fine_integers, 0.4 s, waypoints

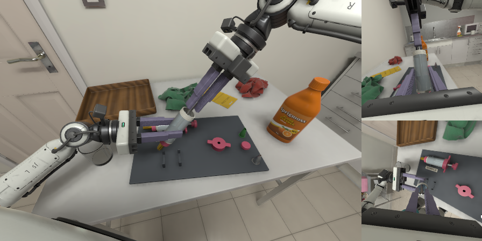R 446 54 1122, -26 50 -82, 39 -73 -57, 19. L 421 102 1044, 47 -87 -18, -88 -47 0, 45. Base. Head 14 45. Camera 149 20 1361, 68 17 -71, 24 -97 0
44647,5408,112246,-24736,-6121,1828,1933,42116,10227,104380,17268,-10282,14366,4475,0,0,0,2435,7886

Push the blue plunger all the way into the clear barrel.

44818,5142,112712,-24706,-6115,1779,2495,42107,10181,104459,17252,-10251,14369,3475,-24,1,-1,2430,7886
